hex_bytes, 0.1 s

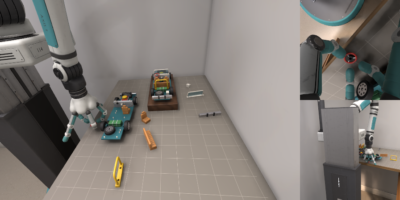R -296 393 455, 0 100 0, 94 0 -34, 34, tips 0 -25 133, 113 -37 129, 15 20 133, -15 20 133, -112 -36 130. Base. Camera 406, -6 55 84, 99 11 0

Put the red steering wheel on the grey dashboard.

80A7FA826800800800C8D800800800800800800800800800800800800800800800800800800
